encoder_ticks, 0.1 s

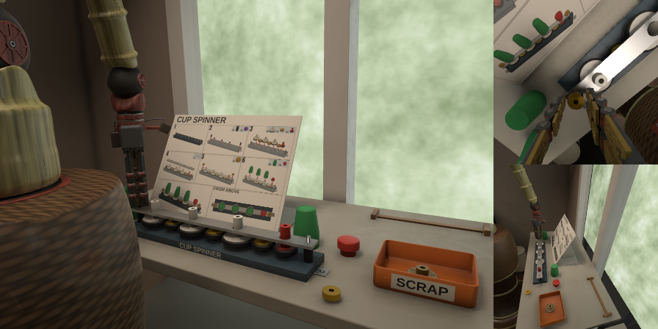R joints -8 3 46 113 0 18 -118, 408 55 86, 0 0 -100, -80 -59 0, 36. Torso joints 253. Camera -302 -488 338, 92 33 -21, 33 -94 -4
1955,2081,2569,3331,2048,2255,702,36,253

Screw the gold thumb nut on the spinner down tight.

1957,2079,2571,3332,2056,2253,362,36,253
